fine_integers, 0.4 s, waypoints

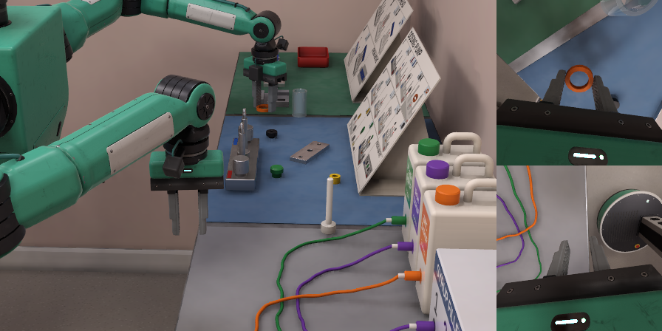R 449 -316 157, 0 1 -100, -100 -9 0, 31. L 550 569 50, 0 0 -100, 75 -66 0, 42. Base. Camera 590 -1461 760, -4 92 -40, 100 4 0
44864,-31571,15683,-23109,21156,98,3070,54996,56864,5020,28595,13010,-3,4171,0,0,0

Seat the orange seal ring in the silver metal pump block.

44882,-31615,15664,-23098,21147,119,3070,53381,44577,12478,28608,13012,-49,4149,2,2,1
